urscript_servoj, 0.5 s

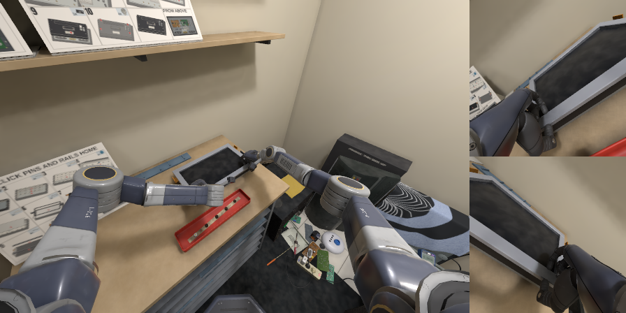R joints 15 67 -86 32 102 -31 -37, 715 -91 45, 13 10 -99, 78 60 16, 11, tips 20 28 107, 21 65 109, 6 45 63, -10 43 56, -22 42 51. L joints 18 75 -117 84 33 -85 123, 538 136 45, 14 10 -99, -78 -60 -17, 12, tips 15 -28 106, 18 -64 109, 6 -45 62, -10 -43 56, -22 -42 51. Torso joints 657. Base. Camera 112 0 677, 74 -3 -68, -3 -100 0
servoj([0.2679, 1.1724, -1.4974, 0.5606, 1.7731, -0.5426, -0.6535]) # right
rq_move(225) # right
set_thumb([0.020, 0.028, 0.107]) # right
set_index([0.021, 0.065, 0.109]) # right
set_middle([0.006, 0.045, 0.063]) # right
set_ring([-0.010, 0.043, 0.056]) # right
set_little([-0.022, 0.042, 0.051]) # right
servoj([0.3216, 1.3139, -2.0379, 1.4736, 0.5762, -1.4832, 2.1545]) # left
rq_move(223) # left
set_thumb([0.015, -0.028, 0.106]) # left
set_index([0.018, -0.064, 0.109]) # left
set_middle([0.006, -0.045, 0.062]) # left
set_ring([-0.010, -0.043, 0.056]) # left
set_little([-0.022, -0.042, 0.051]) # left
set_torso([0.657])
set_base([0.000, 0.000, 0.0000])

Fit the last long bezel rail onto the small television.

servoj([0.2455, 1.1545, -1.4597, 0.5006, 1.7983, -0.5509, -0.7309]) # right
rq_move(255) # right
set_thumb([0.020, 0.050, 0.095]) # right
set_index([0.022, 0.042, 0.095]) # right
set_middle([0.006, 0.045, 0.062]) # right
set_little([-0.021, 0.041, 0.051]) # right
servoj([0.3027, 1.2944, -2.0414, 1.4305, 0.5625, -1.4588, 2.1501]) # left
rq_move(255) # left
set_thumb([0.020, -0.050, 0.095]) # left
set_index([0.022, -0.042, 0.095]) # left
set_middle([0.006, -0.045, 0.063]) # left
set_ring([-0.011, -0.043, 0.056]) # left
set_little([-0.021, -0.041, 0.052]) # left
set_base([0.000, 0.000, 0.0003])
